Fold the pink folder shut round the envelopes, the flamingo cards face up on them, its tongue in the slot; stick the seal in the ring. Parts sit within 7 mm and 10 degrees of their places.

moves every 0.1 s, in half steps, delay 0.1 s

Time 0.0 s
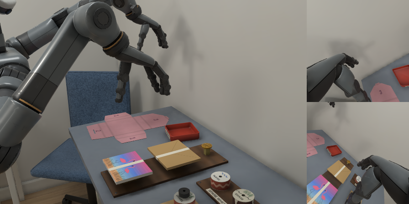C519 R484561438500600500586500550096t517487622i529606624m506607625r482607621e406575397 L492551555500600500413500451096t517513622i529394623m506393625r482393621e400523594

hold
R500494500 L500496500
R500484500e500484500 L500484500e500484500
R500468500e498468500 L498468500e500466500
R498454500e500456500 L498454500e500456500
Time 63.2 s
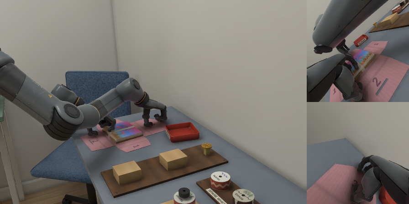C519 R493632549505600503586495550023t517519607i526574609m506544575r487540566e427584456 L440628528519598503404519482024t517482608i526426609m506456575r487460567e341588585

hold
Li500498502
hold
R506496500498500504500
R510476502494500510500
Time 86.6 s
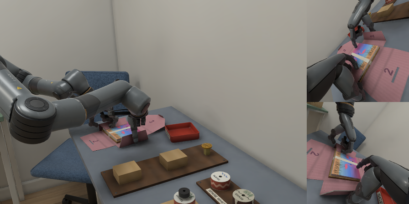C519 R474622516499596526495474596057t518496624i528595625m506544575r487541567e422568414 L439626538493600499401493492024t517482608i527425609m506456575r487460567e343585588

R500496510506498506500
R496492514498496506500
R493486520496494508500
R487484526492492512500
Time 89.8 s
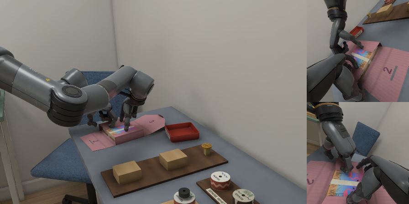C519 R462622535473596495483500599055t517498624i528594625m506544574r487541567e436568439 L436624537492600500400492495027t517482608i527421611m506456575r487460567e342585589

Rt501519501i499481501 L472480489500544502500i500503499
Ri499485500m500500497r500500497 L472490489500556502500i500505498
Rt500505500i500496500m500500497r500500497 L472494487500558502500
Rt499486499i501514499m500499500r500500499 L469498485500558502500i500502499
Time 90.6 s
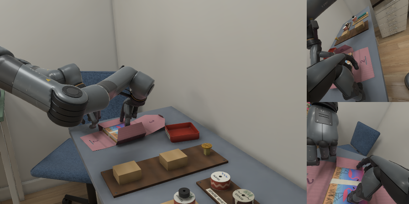C519 R462623535473596495483501599055t517499623i528598624m506544575r487541566e436568439 L424622532494600507424491564024t517482608i526426609m506456575r487460567e339576600

L480514489500556502500
Ri500499501 L484518491500556502500
Ri499497501 L486522492500558502500
R500504500498500500500i499495501 L486526492500558502500
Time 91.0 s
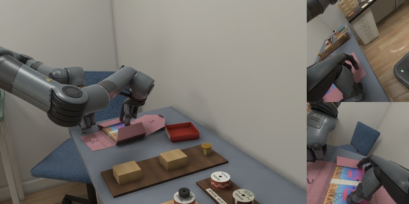C519 R462622535473596495483501599058t517498623i529602623m506544575r487540567e436568439 L419626530497599510462490592024t517482608i526426609m506456575r487460567e343570602

R498508500494498500500i499495501 L488530494500556500500
R498508500i499495501 L492528496500540500500
Ri499495502 L496524498500518500500
Ri499494502 L498518500
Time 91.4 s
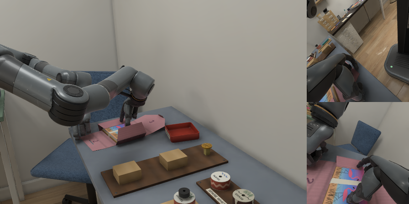C519 R462623535473596493482502598057t517498623i528599624m506544575r487540567e437568440 L417631529500599510490490599024t517482608i526426608m506456575r487460567e347569600

Ri499494501
Ri499493501
hold
R500506498496500498500i499494501 Li500498502
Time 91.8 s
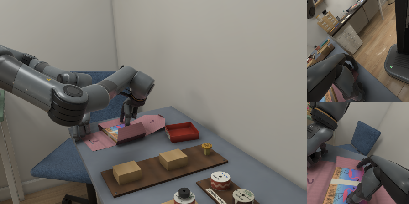C519 R462623535473596493483502598056t517498623i528596625m506544575r487540567e437568440 L418632528500600509490491599023t517482608i526427607m506456575r487460567e347569600

Ri499494501 L498494510502494502500
Ri499493501 L497478520502486500500i500498503
L499470524502472500500
L497474526500458500500i500501500
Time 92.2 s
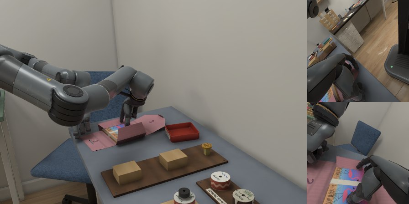C519 R462623535473596493483502598055t517498623i528595625m506544575r487540567e437568440 L417628532498599510480490597024t517482608i527425610m506456575r487460567e344568603

L499480526500450500500i500501499
L499486528500448500500
L501488530500450498500
L501490530500450498500
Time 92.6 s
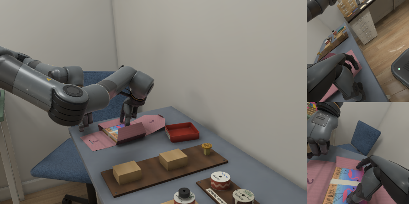C519 R462623535473596493483502598055t517498623i528594625m506544575r487540567e437568440 L416625538495600509445490583024t517482608i526426609m506456575r487460567e335570607

L501492528500450500500
L503494528500450500500
Ri499495500 L505496526500450500500
L507498524500448500500
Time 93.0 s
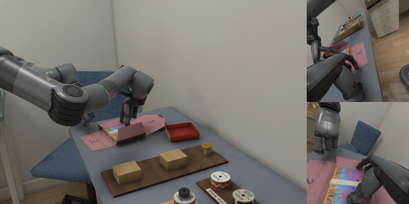C519 R462623535473596493483502598054t517498623i528593625m506544575r487540567e437568440 L417623544492600506419490557024t517482608i526426609m506456575r487460567e328573607

L511498520500450498500
Ri500498500 L513500520500450498500
L515502518500450500500
L516504513500450500500
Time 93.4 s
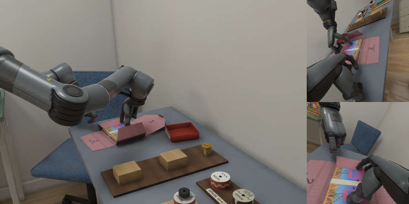C519 R462623535473596493483503598054t517498623i528592625m506544575r487540567e437568440 L419623548491600502403491523024t517482608i526426609m506456575r487460567e325579603

Ri500499500 L520506509502450500500e511524474
L522508507502450500500e519524471
L526512505500450500500e523526465
Ri500499501 L528514503500450498500e527528461
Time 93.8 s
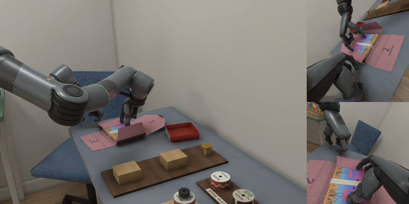C519 R462623535473596493483503598054t517498623i528593625m506544575r487540567e437568440 L424625550491600499401491486024t517482608i526426609m506456575r487460567e328585597

R500506498 L528514497500450498500e531524457
R500506498498500500500i500500501 L524514491500450500500
L520512489500450500500
L516512487502450498500
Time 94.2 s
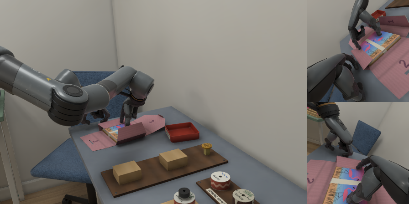C519 R462623535473596493483502598054t517498623i528593626m506544575r487540567e436567440 L429627549492600495411491454024t517482608i526426609m506456575r487460567e333589590

L508508490502466498500
Ri500500499 L504504494500486500500
hold
hold
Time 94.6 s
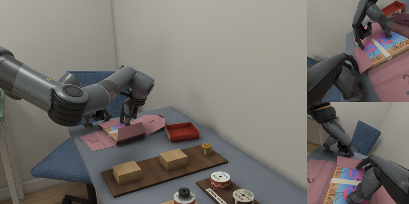C519 R462623535473596493483502598054t517498623i528594625m506544575r487540567e436568440 L430628547494600494423492437024t517482608i526426609m506456575r487460567e337592582

L500500502
Ri500501500
hold
hold
hold
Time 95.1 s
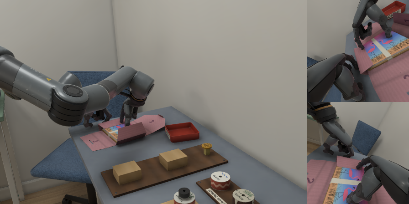C519 R462623535473596493483502598055t517498623i528594625m506544575r487540567e436568440 L430628547494600494422491437024t517482608i526426609m506456575r487460567e337592582

Ri500500501 L498500502
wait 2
Ri500501500
hold
R500508498500500500500 L502502498
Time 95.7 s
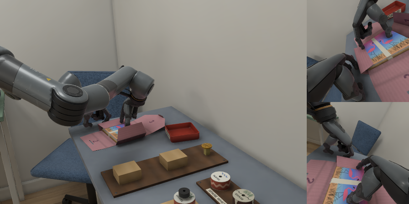C519 R462623535473596493483502598054t517498623i528594626m506544575r487540567e436568440 L430628547494600494422492437024t517482608i526426609m506456575r487460567e337592582

R500510498506502502500 L506502492
R502510498510504502500 L510500486
R502506498512504502500i500501499 L510496486
R502504496512504502500 L508494488
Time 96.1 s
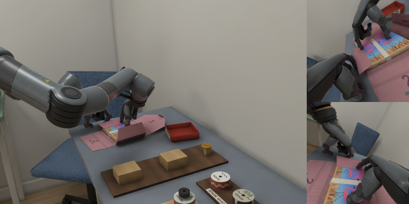C519 R462623535472596499484496599056t517497623i528594625m506544575r487540567e435569438 L431628545494600494422492437024t517482608i526426609m506456575r487460567e339592581

R502504496512504504500 L508496490
R502504496512504504500 L508496488
L508498488i500500499
Rt499502501i500499501 L508498490
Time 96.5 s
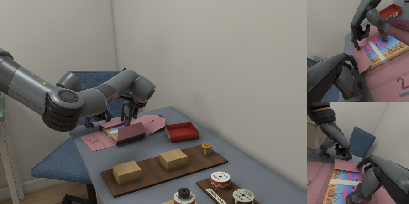C519 R463622535471596507487489599056t518497623i528595625m506544575r487540567e434570435 L432627543493600494423491437024t517482608i526426609m506456575r487460567e341592579

L508500492
Rt498503500i500499500 L506498494500506500500
Rt498503500 L504492500500520500500e501488520
L502486504500532500500e495484534
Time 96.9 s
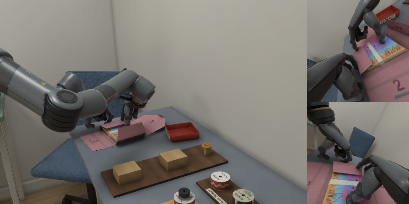C519 R463622535471596507487489599055t517497624i528594625m506544575r487540567e434570435 L433627541493600495420491440024t517482608i526426608m506456575r487460567e342591580

L504486504500538500500
L508490500500542500500i500500501
L514496494500542500500
L516504489500540502500
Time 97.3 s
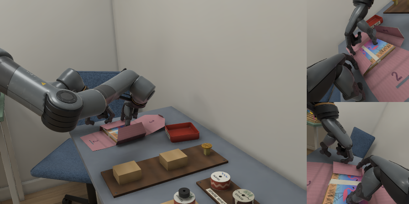C519 R463622535471596507487489599055t517497624i528594625m506544575r487540567e434570435 L434624541492600497407492465024t517482608i526426609m506456575r487460567e341587586

L518510485500536502500
Rt498503500 L518516485500530500500
L510518492500518500500
L500518498i500498501
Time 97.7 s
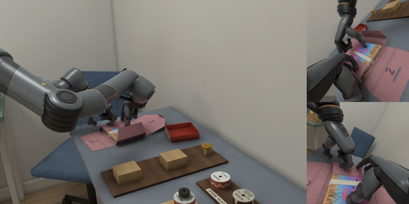C519 R463622535471596507487489599055t517497623i528594625m506544575r487540567e434570435 L438625538492600500401492489023t517482608i526428608m506456575r487460567e343585588

L496516500i500497502
R500508500 Li500496503
hold
Rt499504501 Li500496504
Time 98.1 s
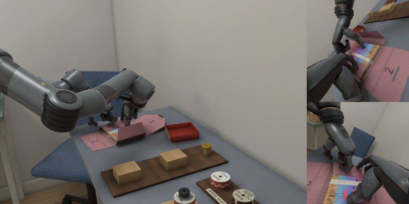C519 R463622534471596507487489599055t516497623i528594625m506544575r487540567e434570435 L438626538493600500401493490023t517482608i526428607m506456575r487460567e343585588

R500500500504500500500t499501501i500503500 Li500495504
R500478498508504496500
R504450492514508492500 Li500495505
R511428480518510485500t501498500 Li500494505
R517428465519510483500
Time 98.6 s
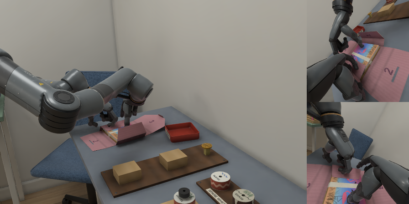C519 R463615533476596514490483598056t515498624i528597625m506544575r487540567e431567427 L438626538493600499401493491023t517482608i526427608m506456575r487460567e343585588

R526448449519510483500
R534476439517510483500
R536510439516510485500
R530538449514508488500 Li500495504
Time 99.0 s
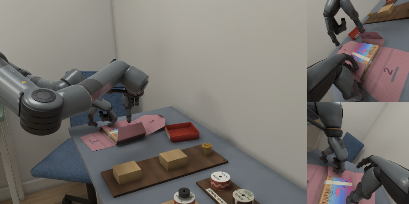C519 R469605522491595528495471596058t516496624i528597625m506544575r487540567e424563414 L438625538493600499401493491024t517482608i526426609m506456575r487460567e343585588

R517558473510504492500
R506564494506502496500
R498554506504502498500e492520506 Li500495504
R494538508e494512504
